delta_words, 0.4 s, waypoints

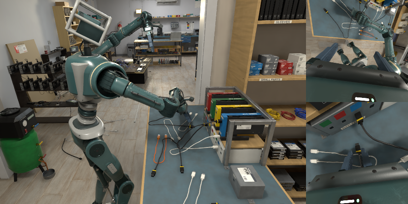R 226 632 1180, 47 88 -8, -21 3 -98, 26. L -11 185 1342, 16 90 -41, -9 -40 -91, 110. Base. Camera 1514, -1 39 92, 100 3 0

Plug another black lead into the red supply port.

R right 10 down 44 near 2 tipnear 1 tipleft 1 L right 0 B500500500
